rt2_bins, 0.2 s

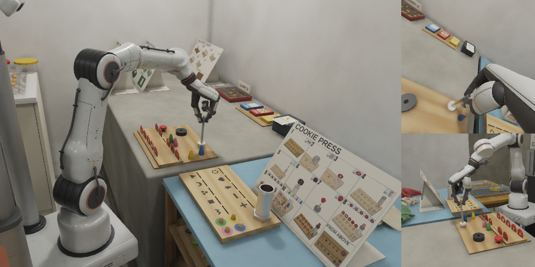R 670 158 969, 0 1 -100, 91 -42 -1, 0, tips 21 55 176, 23 81 178, 9 63 91, -14 58 81, -31 59 73. Base. Camera -196 -792 1520, 60 67 -44, 76 -65 6

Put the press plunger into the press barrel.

0 128 128 139 128 128 128 255 128 128 128 128 128 128 128 129 127 127 129 127 128 128 128 128 128 128
